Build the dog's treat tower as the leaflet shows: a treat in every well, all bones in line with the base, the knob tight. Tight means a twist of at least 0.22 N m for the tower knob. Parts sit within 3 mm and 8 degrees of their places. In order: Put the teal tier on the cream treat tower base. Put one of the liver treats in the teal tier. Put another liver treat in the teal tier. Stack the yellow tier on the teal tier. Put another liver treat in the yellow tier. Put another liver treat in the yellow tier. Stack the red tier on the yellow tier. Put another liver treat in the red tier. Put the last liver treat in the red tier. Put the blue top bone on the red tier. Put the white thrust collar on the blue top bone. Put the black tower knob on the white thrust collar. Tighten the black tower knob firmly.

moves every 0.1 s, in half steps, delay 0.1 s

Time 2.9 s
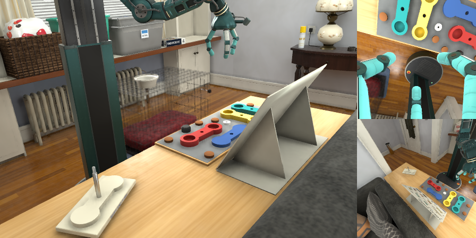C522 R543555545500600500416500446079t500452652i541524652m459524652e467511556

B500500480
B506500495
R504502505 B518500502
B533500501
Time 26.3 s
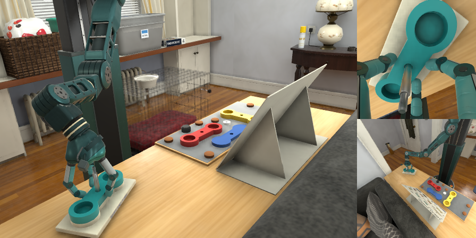C522 R440612404499600499404499527049t500455653i523513650m477513650e432555475

Rt500493499i513508501m487507501
Rt500493500i515509502m483510502
Rt500496500m487508502
Rt500501500
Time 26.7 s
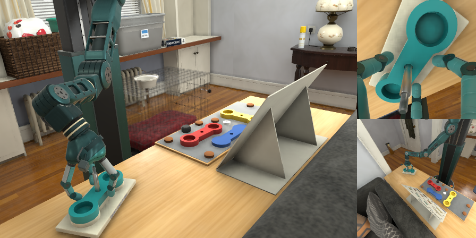C522 R440612404498600499404499527073t500448652i536521651m464521652e432555475

R500488500501500502500t500504500
R500464500t500505500i501501501
R504434500t500504500
R509408501498496501500
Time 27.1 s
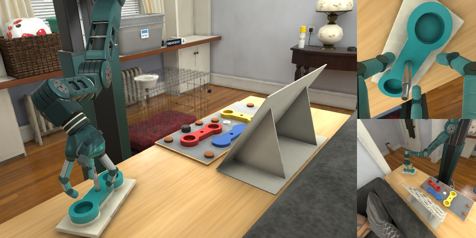C522 R440607404498600500404498527076t500452652i540523652m460523652e432555475

R529406508486488502500
R568430524467474505500
R598460545457464506500t500505500i495497500m504498500
R610478559453460506500t500510500i491495500m509495500
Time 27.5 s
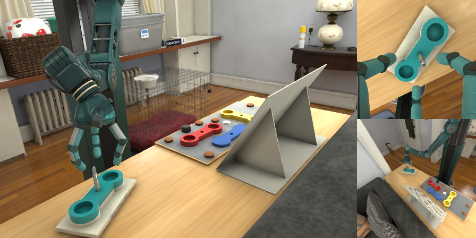C522 R449590407496598483401499514075t500454652i540523653m461523652e435558478

R610486570455460505500t500512500i489494500m510494500
R604488576458462504500t500502499i497498499m503498499
R600490581464464502500t500507498i490494497m510494497
R597492584467466498500t500503500i498499500m503498500
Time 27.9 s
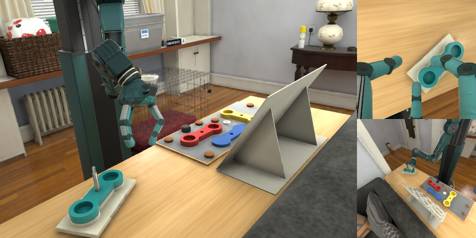C522 R472586421502588452401495487056t500463652i531518652m469518652e444571498

R595496587471468499500t500506500i493496499m506496499
R594502589476470499500t500498501i501501501m498501501
R592508588480470499500t500501500i498499500m502499500
R588512590482470499500t500499501i503502501m498501501
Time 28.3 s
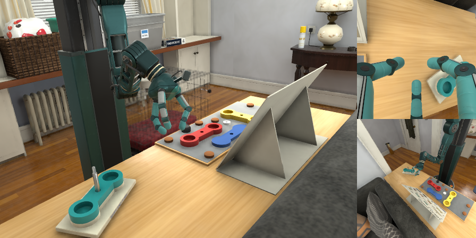C522 R493585439515576437406490466046t500467652i526515652m474515651e446577517

R586516590485470500500
R584520591487470499500m498501501
R584524591489470500500
R582524592492470501500
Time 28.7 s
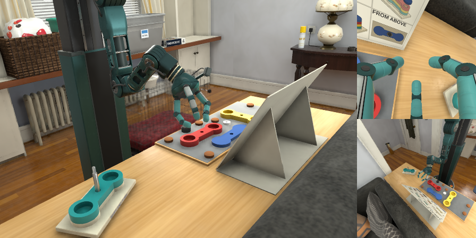C522 R512589458529569433416485448049t500467653i528516652m472516652e443579529

R581522594494468500500
R580522595496468500500
R580520597498468501500
R580518595498470501500
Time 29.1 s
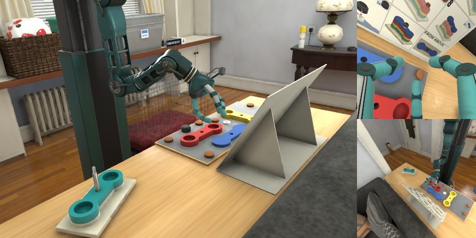C522 R530593478542566438429481432049t500467653i528516652m472516653e441579533

R580518595499470503500
R580518595499472503500
R582516596499472503500
R582516596499472503500
